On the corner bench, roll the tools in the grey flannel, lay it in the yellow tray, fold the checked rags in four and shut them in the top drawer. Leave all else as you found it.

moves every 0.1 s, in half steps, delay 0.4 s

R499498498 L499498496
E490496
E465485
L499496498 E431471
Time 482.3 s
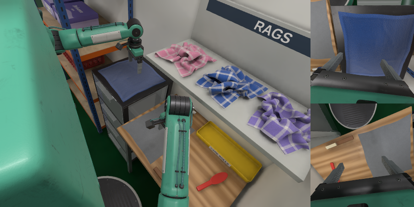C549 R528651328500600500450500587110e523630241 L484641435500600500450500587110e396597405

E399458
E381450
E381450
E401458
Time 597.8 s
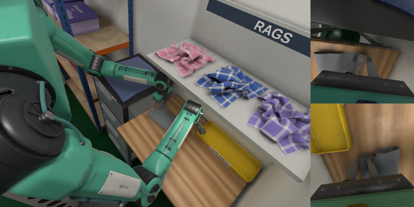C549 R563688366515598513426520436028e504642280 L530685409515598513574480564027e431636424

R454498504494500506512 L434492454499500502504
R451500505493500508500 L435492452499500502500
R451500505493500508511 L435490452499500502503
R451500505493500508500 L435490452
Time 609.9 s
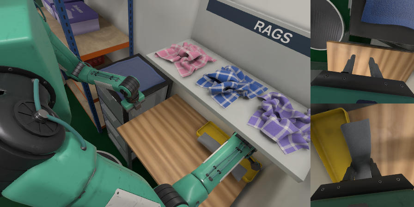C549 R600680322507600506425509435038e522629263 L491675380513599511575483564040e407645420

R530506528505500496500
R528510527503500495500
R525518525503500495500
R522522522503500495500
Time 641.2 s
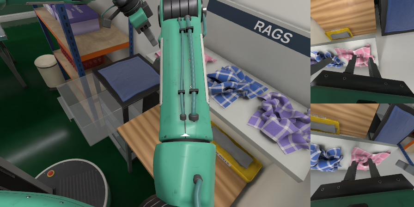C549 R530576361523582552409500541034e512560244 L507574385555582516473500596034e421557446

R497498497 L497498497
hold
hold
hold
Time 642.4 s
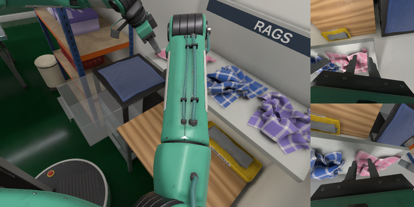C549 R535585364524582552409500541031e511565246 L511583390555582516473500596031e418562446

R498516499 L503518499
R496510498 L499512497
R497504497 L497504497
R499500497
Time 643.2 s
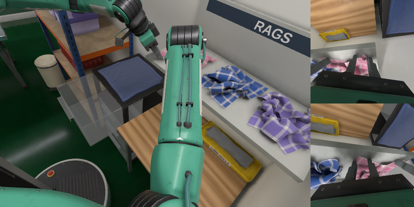C549 R536592366524582552409500541031e510568247 L514591391555582516473500596031e418565445

R499502497500500500494 L498502499499500502493
hold
R498502499500500500497
hold
hold
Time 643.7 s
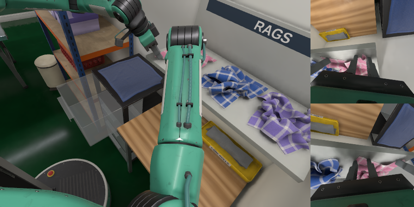C549 R536592366524582553409500541027e510568247 L514591391556581516472500596026e418565445

R498502499499500502496 L499502497500500500494
hold
hold
hold
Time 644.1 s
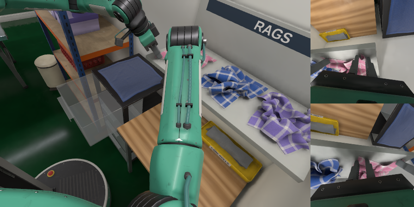C549 R536592366524582553409500541018e510568247 L514591391555582516473500596020e418565445

R499502497500500500495 L499502497500500500495
hold
R499502497500500500497 L499502497500500500497
hold
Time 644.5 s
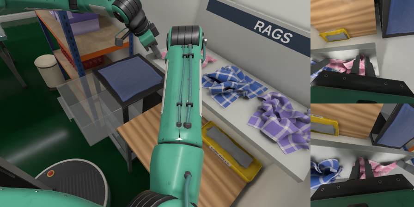C549 R536592366523582553409500541014e510568247 L514591391555582516472500596014e418565445

R499502497498500499497 L501502498500500500497
hold
hold
R499502497500500500504
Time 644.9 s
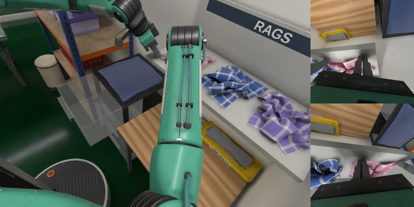C549 R536592366523582553409500541002e510568247 L513591391555582516472500596005e418565445

hold
L501502498500502500504
hold
L501502498500500500500
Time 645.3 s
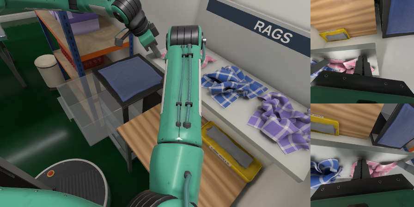C549 R536592366524582552409500541002e510568247 L513591391555582516472500596002e418565445

hold
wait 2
R499492493 L497494497
R497480488 L493482495e504488502
R497466481 L491470492e509482500
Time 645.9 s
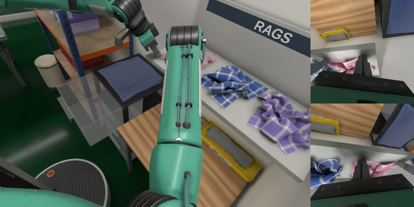C549 R536592366524582553409500541002e510568247 L513591391555582516473500596003e418565445

R493460477 L485462489e509482500
R489464469500500500490 L480466485
R490476472 L484476486
hold
hold
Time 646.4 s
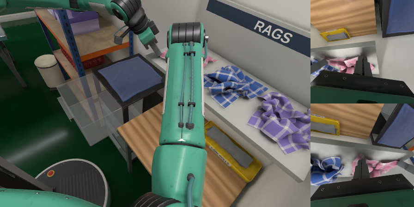C549 R536588364524582552409500541000e511567246 L513588390555582516473500596003e418563446

R498500499
hold
hold
hold
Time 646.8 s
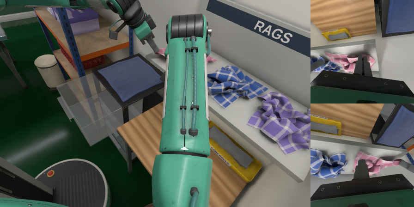C549 R534583360524582552409500541000e511565242 L510583388555582516473500596003e419562446

Re494520513
Re485548524
Re477566532
Re474566534
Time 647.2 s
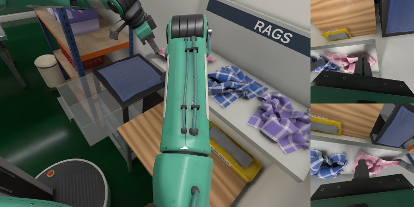C549 R535584360524582552409500541000e511565242 L510584389555582516473500596003e419562446

Re473562536
Re479542528
hold
hold
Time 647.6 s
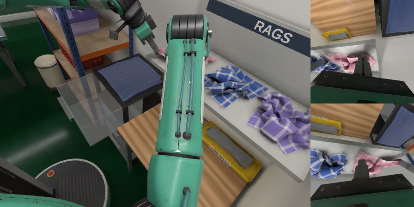C549 R534583360523582552409500541000e508573245 L510583388555582516473500596003e419562446

hold
hold
R499500502495504502510
R499504506489506506516
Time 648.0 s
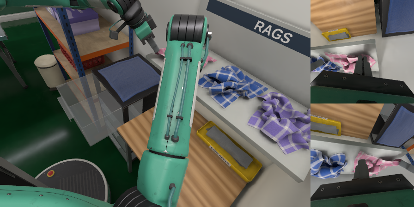C549 R534583360523582552409500541000e504581250 L510583388555582516473500596003e419562446

R501506513485510509500
R503508514483512510510
R502508516480512511500
R501508513480512511505
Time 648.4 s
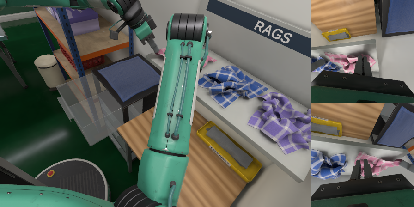C549 R535584360523583550409500542016e505581251 L510583388555582516473500596003e419562446

R501506512483510508500
R501506507489506506500
R500514504494504504500
R500526500
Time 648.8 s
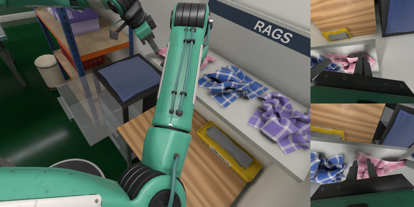C549 R535586364520591537413499549031e506576260 L510584389555582516473500596003e419562446

R498526499
R499518497
R499508497
hold
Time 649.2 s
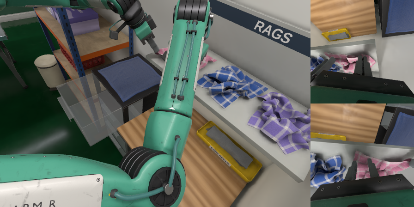C549 R536588366518594529415500553031e506573266 L510584389555582516473500596003e419562446

hold
hold
R499502497500500500495
hold
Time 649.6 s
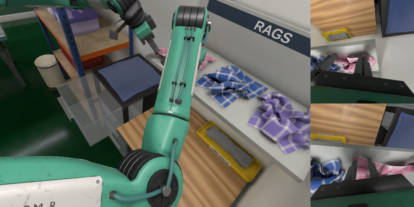C549 R536592366518594529415500553031e505575266 L510583388555582516473500596003e419562446

hold
hold
R499500497500500500494
hold
hold
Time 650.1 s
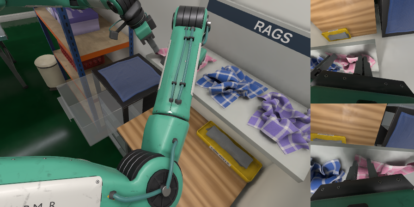C549 R536592366518594529415500553026e505575266 L510583389555582516473500596003e419562446

hold
R497502497500500500494
hold
hold
hold
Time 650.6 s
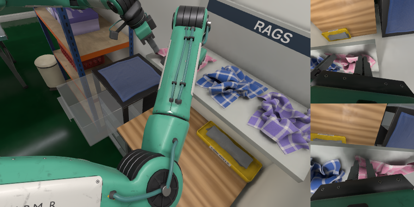C549 R536592366518594529415500553020e505575266 L510584389555582516473500596003e419562446

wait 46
R499502497500500500495
hold
R499502497500500500497
hold
R499500497502500501497
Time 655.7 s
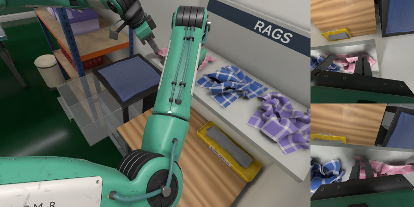C549 R536592366518594529415500553014e505575266 L510583389555582516473500596003e419562446

hold
R499502497500500500500
hold
hold
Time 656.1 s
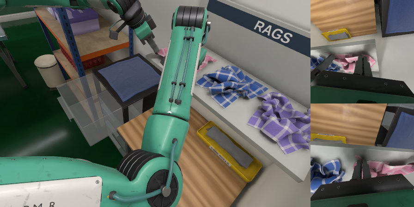C549 R536592366518594529415500553002e505575266 L510583388555582516473500596003e419562446

R499502497500500500504
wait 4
R498488495503498499500 L497492497
R497474492505496498500 L496488494
R495462487509496495500 L490488487
R493458482510496493500 L482492481
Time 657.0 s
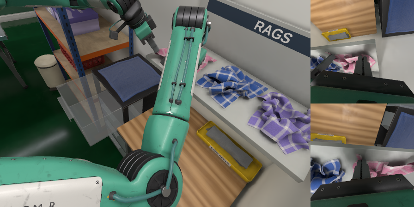C549 R536592366518594529415500553002e505575266 L510583388555582516473500596003e419562446

R490464472509494495500 L478494480
R487476466509492495500 L478496480
R484488458509494495500 L478498480
R483494453509494495500 L479500478
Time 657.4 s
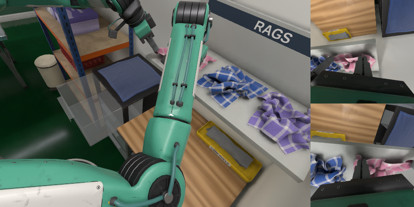C549 R536588365519593532414500552002e505575264 L510582388555582515473500596003e419561446

R482496451509492495500 L479498478
R483498449508492497500 L478498480
R480496450508494497500 L478498480
R481496453508494497500 L478498480
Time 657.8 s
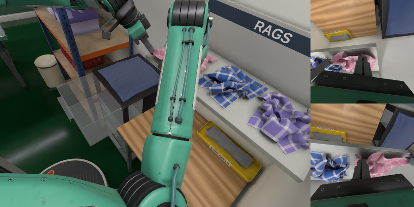C549 R533583357522589540412500548002e506577256 L505582384556582516473500596003e420562446

R486498463508494497500 L483498484
R490498474505496498500 L488498488
R493498486
L496498498
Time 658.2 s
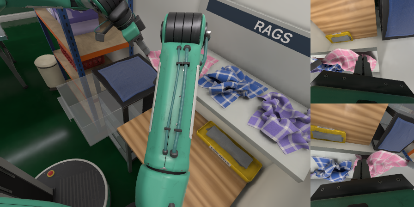C549 R530582347522586546410500543002e505581244 L501582380555582516473500596003e420562445

hold
hold
hold
hold
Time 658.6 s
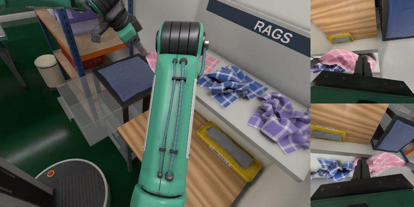C549 R528582343522584550409500541002e503584237 L499581378555582516473500596003e421563444

R490504487 L489504491499500502500
R482510477497500501500 L479510482499500506500
R475516467495500502500 L468516473499500508500
R471518461492498503500 L462518466498500510500
R468522458492498503500 L461522465498500510500e510510491
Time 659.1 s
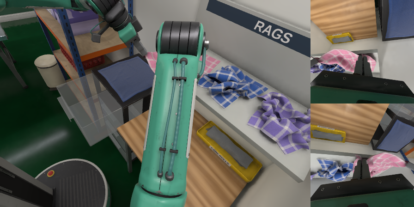C549 R528582343522584549409500541002e503584237 L499581378555582516473500596003e421563444

R467524460494500504500 L462524466497500512500e513508490
R469528462494500504500 L463528469495500511500
R467530466492500503500 L464530471496500509500
R468532469492500503500 L466532472499500508500
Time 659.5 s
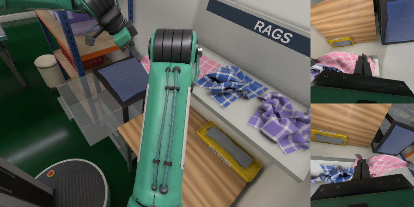C549 R524585337521586547409500541002e502585232 L494585373551585515473500596003e423565443

R469536471492500503500 L466534472499500508500
R469538471492500503500 L468538473499500508500
R470540474492500503500 L469540476497500507500
R469540476492500503500 L471540476497500507500
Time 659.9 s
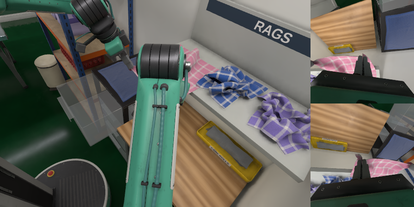C549 R518591329519588543409500541002e499588225 L486591367545589512473500596003e424567441

R469540476492500503500 L471540476497500507500
R467540475494500504500 L469538476499500508500
R469538476494500504500 L471538476499500508500
R476530481494500504500 L476530481
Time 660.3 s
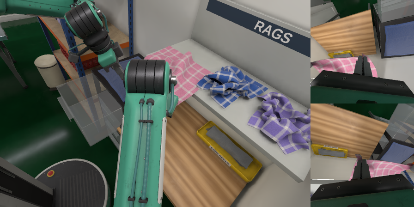C549 R512599323517591538409500541002e496591220 L480599361540591511472500596003e425573438

R484520486495500502500 L484520486498500504500
R490510493 L490510493
hold
hold
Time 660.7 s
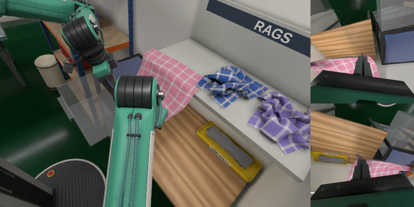C549 R505608318515593533409500541002e492594215 L475607357534593510473500596003e425578435

R498498499
hold
hold
L497498501
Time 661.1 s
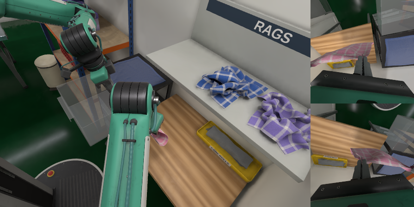C549 R504611317514594531409500541002e491595214 L473610355533594509473500596003e425581434

hold
hold
hold
hold
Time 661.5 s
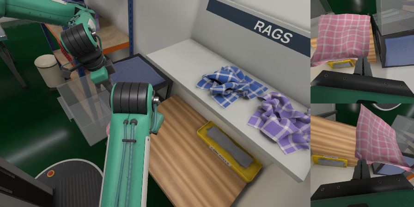C549 R504611316514594531409500541002e491595214 L473610355533594509473500596003e425581434

hold
hold
hold
hold
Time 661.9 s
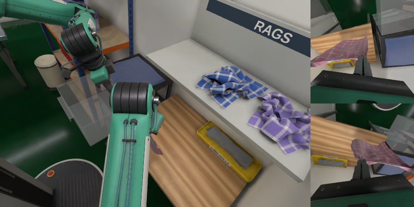C549 R504611317514594531409500541002e491595214 L473610355533594509473500596003e424580435

hold
hold
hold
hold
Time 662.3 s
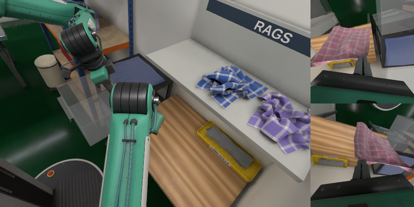C549 R504611316514594531409500541002e491595214 L473610355533594509473500596003e424580434

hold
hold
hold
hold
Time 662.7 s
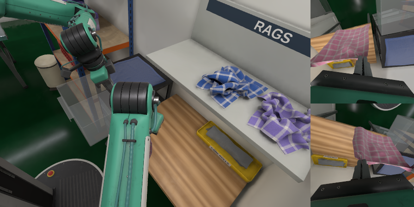C549 R504611316514594531409500541002e491595214 L473610355533594509473500596003e424580434

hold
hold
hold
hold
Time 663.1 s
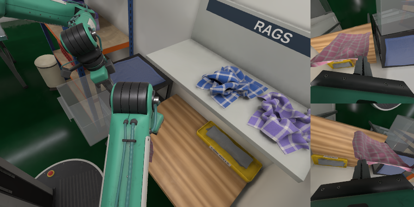C549 R504611317514594531409500541002e491595214 L473610355533594509473500596003e424580434

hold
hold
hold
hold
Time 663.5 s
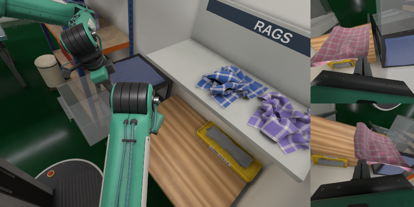C549 R504611317514594531409500541002e491595214 L473610355533594509473500596003e424580434

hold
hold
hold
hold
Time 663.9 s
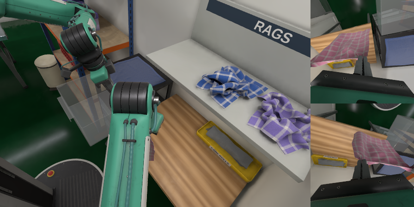C549 R504611317514594531409500541002e491595214 L473610355533594509473500596003e424580434

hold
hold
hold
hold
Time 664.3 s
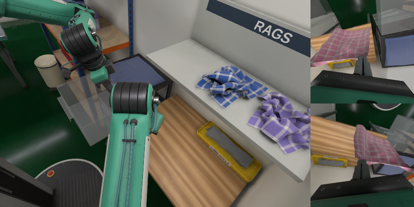C549 R504611317514594531409500541002e491595214 L473610355533594509473500596003e424580434

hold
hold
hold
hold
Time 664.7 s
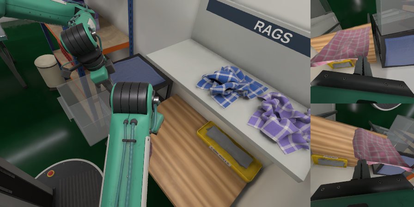C549 R504611317514594531409500541002e491595214 L473610355533594509473500596003e424580434

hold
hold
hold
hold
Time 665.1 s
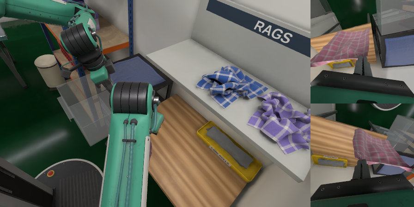C549 R504611317514594531409500541002e491595214 L473610355533594509473500596003e424580434

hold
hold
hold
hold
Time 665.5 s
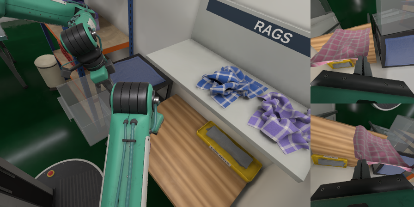C549 R504611317514594531409500541002e491595214 L473610355533594509473500596003e424580434

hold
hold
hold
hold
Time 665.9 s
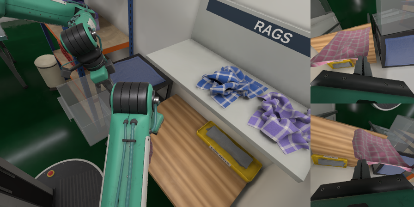C549 R504611317514594531409500541002e491595214 L473610355533594509473500596003e424580434

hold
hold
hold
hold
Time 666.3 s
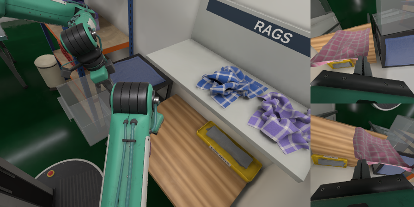C549 R504611316514594531409500541002e491595214 L473610355533594509473500596003e424580434

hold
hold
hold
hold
